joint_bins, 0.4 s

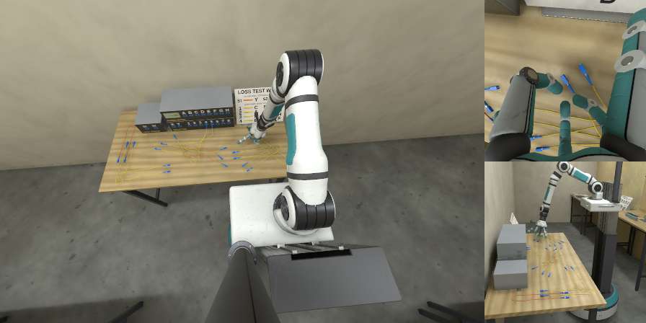R joints -1 55 107 -108 -13 -114, 589 62 48, 22 21 -95, -69 -66 -31, 24, tips 0 -20 132, 112 -37 129, 12 16 133, -12 16 133, -113 -36 129. Torso joints 867. Base. Camera 4 182 950, 41 -3 -91, -8 -100 0

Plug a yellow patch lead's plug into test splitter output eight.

128 142 121 156 129 97 39 128 128 128 128 128 128 128 128 128 128 128 128 128 128 128 128 128 128 128
